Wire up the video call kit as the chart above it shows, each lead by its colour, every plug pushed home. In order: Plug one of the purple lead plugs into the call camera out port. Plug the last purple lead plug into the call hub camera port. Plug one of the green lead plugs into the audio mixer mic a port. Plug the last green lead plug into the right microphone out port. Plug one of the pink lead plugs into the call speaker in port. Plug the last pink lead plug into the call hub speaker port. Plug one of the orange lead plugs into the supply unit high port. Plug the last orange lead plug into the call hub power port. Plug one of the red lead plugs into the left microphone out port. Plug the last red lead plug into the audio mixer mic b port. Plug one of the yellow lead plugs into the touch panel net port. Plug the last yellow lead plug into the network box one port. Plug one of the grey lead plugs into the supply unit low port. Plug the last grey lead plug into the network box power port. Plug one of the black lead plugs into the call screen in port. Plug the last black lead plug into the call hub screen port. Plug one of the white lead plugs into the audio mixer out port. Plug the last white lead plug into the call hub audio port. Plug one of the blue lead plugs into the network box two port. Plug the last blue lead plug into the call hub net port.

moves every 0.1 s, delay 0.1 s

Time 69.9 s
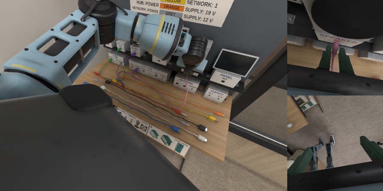C550 R605554240500600501570500428110e612514163 L562595371531582549585500447018e471530348 E544550

L490487490501498500500
L476483488501492500500
L462484488500486500500
L457492494500483500500e477492503
L458501501500481501500e482495502
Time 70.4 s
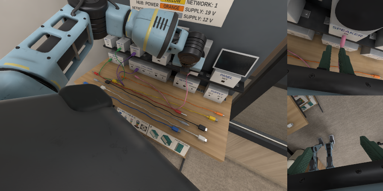C550 R605554240500600501570500428110e612514163 L550588366524581553591500459018e462526350 E544550

L461509507500480501500e486500502
L463514511499481501500
L465514514500481500500
L466514516500481500500
L468510518500481500500
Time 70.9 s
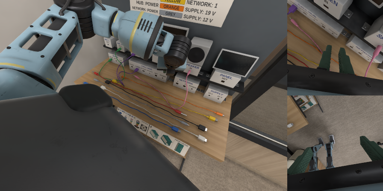C550 R605554240500600501570500428110e612514163 L530594371504581558600500494018e454529351 E544550

L469505518500481500500e488503501
L469500518500481500500e490500500
L469496519500481500500e488499500
L469496519500481501500e489500500
L470496520500481500500e491501500
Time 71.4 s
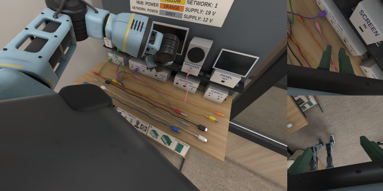C550 R605554240500600501570500428110e612514163 L511595383482581555595500532018e448529352 E544550

L470502521500481500500e491502500
L471510523500481500500
L473522524500481500500
L475534523500482501500
L479541521500485500500
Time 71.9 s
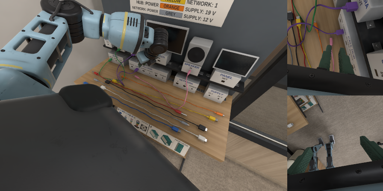C550 R605554240501600501570500428110e612514163 L498601394465582546580500560018e446534353 E544550

L484541517500489500500
L490532511501493500500e509515501
L495520505501497500500e505507500
L498509501e502502500
L500503500
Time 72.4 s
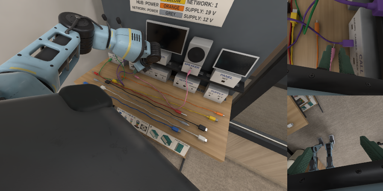C550 R605554240501600501570500428110e612514163 L491618401458581540570500572018e449541353 E544550

hold
hold
L501508498500498499496
L502516497499496499500
L502519498
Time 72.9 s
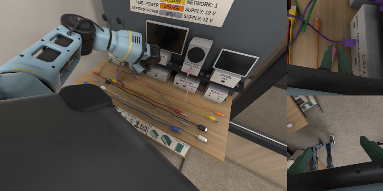C550 R605554240500600501570500428110e612514164 L492621400458582539568500574014e451543353 E544550

L502515499
L501510500
L500507500
hold
L500501500
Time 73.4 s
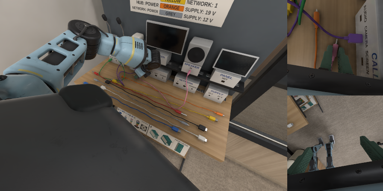C550 R605554240500600501570500428110e612514163 L492627400458582538567500574014e452546353 E544550

L500500500500500500486
hold
hold
hold
hold
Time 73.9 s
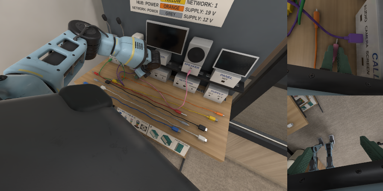C550 R605554240500600501570500428110e612514163 L492627400458582538567500574011e452546353 E544550

hold
L500490500
L500477499500502500500
L501461497500507500500e483478500
L502452494500512500500e478473499
L503448492501515500500e476474498
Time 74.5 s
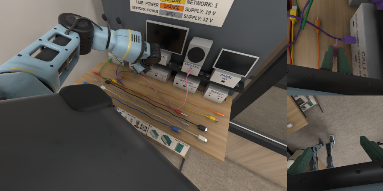C550 R605554240500600501570500428110e612514163 L493609398464582544576499565011e446538353 E544550

L503453490500517500500e474477497
L504461491500519500500
L505467493500519500500
L505477493500519501500
L506482494500519500500
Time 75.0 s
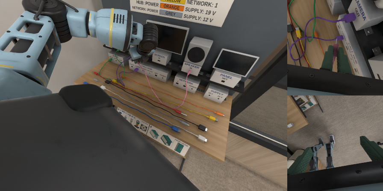C550 R605554240500600501570500428110e612514163 L495591393481582554594499534011e433530351 E544550

L506489495500519500500
L507494495500518500500
L507501495500519500500
L507506496500519500500e485501496
L507511496500519500500
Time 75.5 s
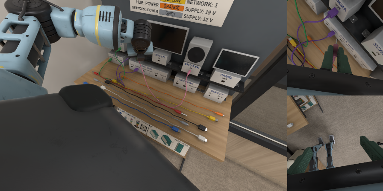C550 R605554240500600501570500428110e612514163 L498590391499582558600499503011e425531349 E544550

L508515496500519499500
L507523496500519499500
L507529496500519500500
L507535497500519500500
L509539499500519500500
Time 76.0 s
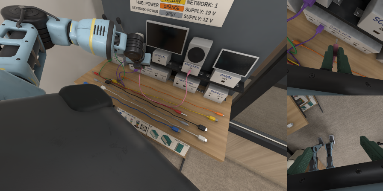C550 R605554240500600501570500428110e612514163 L503605389521581554594500465011e419536348 E544550

L510542502500518499500
L511542505500516499500
L510532507500510500500
L508519507500505500500
L504508505
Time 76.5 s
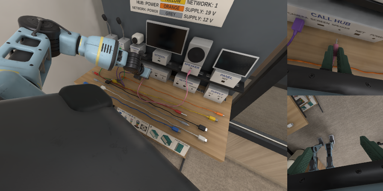C550 R605554240500600501570500428110e612514163 L508621392531581549585499447011e423542350 E544550

hold
hold
hold
L502498504
L505496508
L505497508
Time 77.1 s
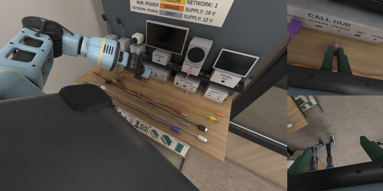C550 R605554240500600501570500428110e612514163 L509621393532581549585499447011e425542350 E544550

L504499507
L504500507
L505500507
L503500505
hold
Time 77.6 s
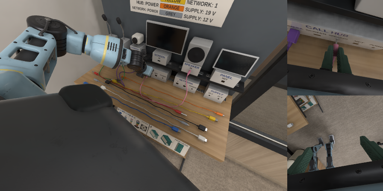C550 R605554240500600501570500428110e612514164 L511621397531581549585499447011e428542351 E544550

L501500502501499500500
hold
hold
L503500506501500499500
L506500510
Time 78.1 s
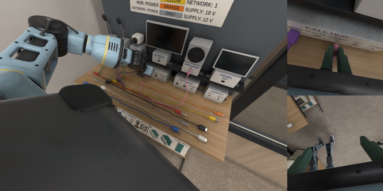C550 R605554240501600501570500428110e612514164 L511621397531581550585500447011e428542351 E544550

L507500513502500499500
L508500514503500498500
L507500513
L506499510
hold
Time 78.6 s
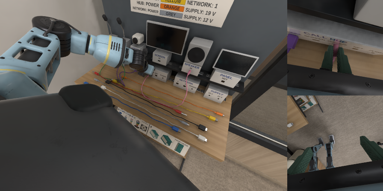C549 R605554240501600501570500428110e612514164 L513621400531581550585499447011e430543352 E544550

hold
L502499504501500499500
L499499499500500500500
L499499498
hold
L500499498
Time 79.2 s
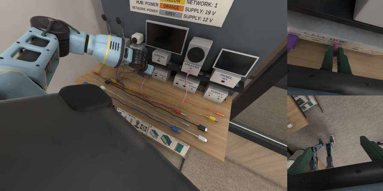C550 R605554240500600501570500428110e612514163 L512621399531581550585500448011e429543351 E544550

hold
L499499498500500500510
L499499498500500500507
hold
hold
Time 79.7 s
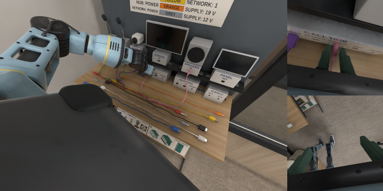C550 R605554240500600501570500428110e612514164 L512620398531581550585500448018e429543351 E544550

L500499499
L498493494
L497486487499501500500
L504478474499507500500
L514473463500513500500e491489497
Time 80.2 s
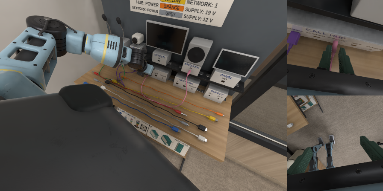C550 R605554240500600501570500428110e612514163 L511616394532581549584499446018e425541350 E544550

L524472460500516500500e498487499
L531472463500518500500e506488501
L536471467500519500500e513487503
L539469471500520500500e518485504
Re500501500 L540470473499520500500e522484504
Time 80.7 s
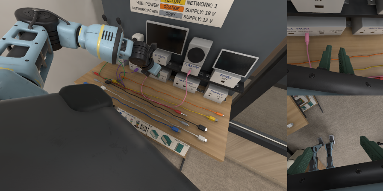C550 R605555240500600501570500428110e612514164 L526601374546581537563500422018e429534351 E544550

L541471475499519500500
L541477475500519500500
L541482476500519500500
L541490476499519500500e532493502
L541497476499519500500e536496501
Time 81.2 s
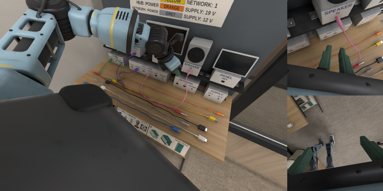C550 R605554240501600501570500428110e612514163 L548588361555581518532500405018e444528352 E544550

L541504475500519500500e538500500
L541510475500520500500
L541514476500520499500
L540520476500519499500
L540524475500519500500
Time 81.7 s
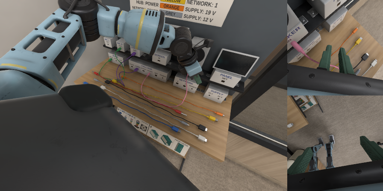C550 R605554240501600501570500428110e612514163 L569592347558581497496499400018e465533350 E544550

L541527474500519500500e544524490
L540529474500519500500e545527486
L539530475500519499500e544531482
L535531476500517499500
L530531478500515499500
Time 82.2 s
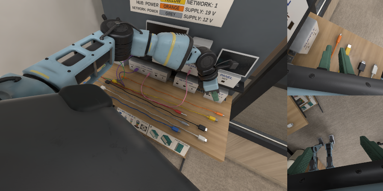C550 R605554240501600501570500428110e612514163 L591608333553581477462499408018e489549342 E544550

L520525486501510499500
L510518494501505500500
L503509499
hold
hold
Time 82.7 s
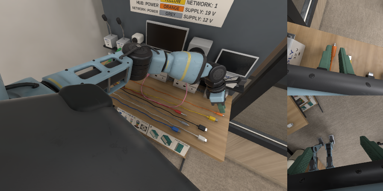C550 R605554240501600501570500428110e612514163 L598618328550582471450499413018e496556336 E544550

L500508501501500499497
L500516500
L500518500501500499500
L501514500
L500510500
